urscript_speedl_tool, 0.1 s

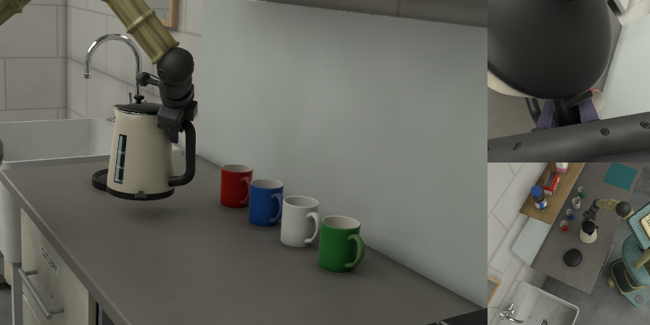R -132 357 1574, -2 77 64, 25 -61 75, 24. Camera 561, 2 26 97, 100 -6 0

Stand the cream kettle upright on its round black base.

speedl(in_tool([0.122, 0.124, 0.131, -0.18, -0.41, 0.48]), a=5)
rq_move(255)
